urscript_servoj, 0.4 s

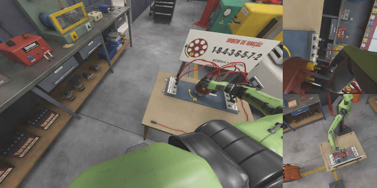R joints -28 75 56 59 -6, 413 -615 166, 86 -22 -45, 27 96 4, 18, tips 17 24 124, 15 72 125, 6 43 73, -10 40 66. Torso joints 776. Base. Head -18 56. Camera 116 -22 699, 53 -17 -83, -31 -95 0
servoj([-0.4936, 1.3109, 0.9752, 1.0271, -0.1124])
rq_move(207)
set_thumb([0.017, 0.024, 0.124])
set_index([0.015, 0.072, 0.125])
set_middle([0.006, 0.043, 0.073])
set_ring([-0.010, 0.040, 0.066])
set_torso([0.776])
set_base([0.000, 0.000, 0.0000])
set_head([-0.3156, 0.9769])

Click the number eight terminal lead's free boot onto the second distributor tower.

servoj([-0.5039, 1.3323, 0.9836, 1.0491, -0.1109])
rq_move(200)
set_thumb([0.015, 0.022, 0.125])
set_index([0.015, 0.071, 0.125])
set_middle([0.006, 0.043, 0.075])
set_base([0.000, 0.000, 0.0010])
